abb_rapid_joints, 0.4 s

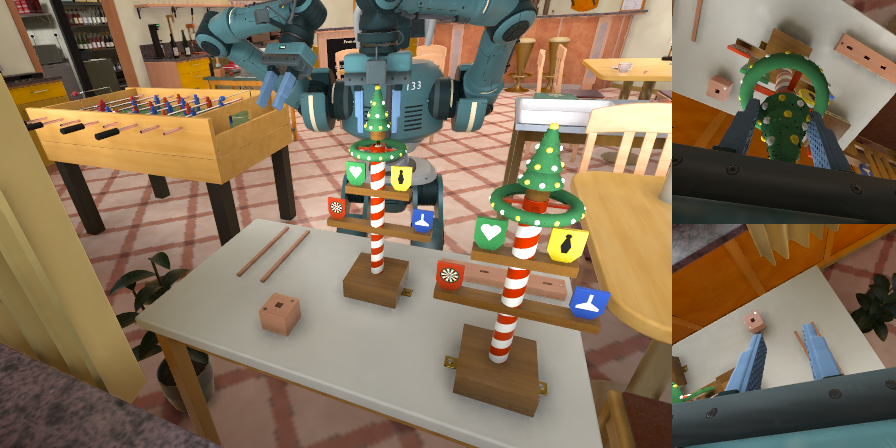R joints 147 45 -106 119 96 -100 -86, 410 -225 406, 56 -31 -77, -49 -87 0, 40. L joints 132 4 -112 63 -45 95 54, 475 1 375, 1 0 -100, -1 100 0, 50. Torso joints 281. Base. Camera 1142 64 550, -85 -19 -49, -19 98 -5
T_ROB_R: MoveAbsJ [146.7,45.3,-105.8,119.4,96.3,-99.6,-85.6], vmax, fine, tool0;
T_ROB_R: g_MoveTo 39.6;
T_ROB_L: MoveAbsJ [132.1,3.9,-111.6,63.0,-45.4,95.3,54.0], vmax, fine, tool0;
T_ROB_L: g_MoveTo 50.0;
Set_torso [281.2];
Set_base [0.0,0.0,0.0];

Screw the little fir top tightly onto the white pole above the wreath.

T_ROB_R: MoveAbsJ [146.8,45.3,-105.7,119.3,96.4,-99.7,-85.7], vmax, fine, tool0;
T_ROB_L: MoveAbsJ [132.1,3.5,-111.4,61.9,-45.3,96.5,53.4], vmax, fine, tool0;
T_ROB_L: g_MoveTo 45.2;
Set_base [0.0,0.1,0.0];
